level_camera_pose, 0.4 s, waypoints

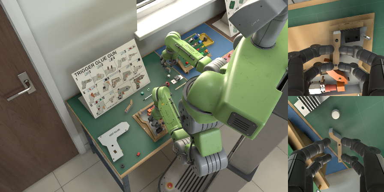R 148 1187 1111, -2 97 23, -99 1 -14, 18, tips 19 -17 147, 18 17 147, -18 18 146, -18 -17 146. L 82 1226 702, 2 100 -2, -89 1 -46, 7, tips 18 12 129, 18 -11 130, -18 -11 130, -18 12 130. Base. Camera 2009, 0 81 58, 100 0 0
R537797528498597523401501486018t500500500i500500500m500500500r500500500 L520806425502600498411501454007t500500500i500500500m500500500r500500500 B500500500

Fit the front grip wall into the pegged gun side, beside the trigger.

L521807425502600498411501454009t500502500i500498500m500498500r500502500
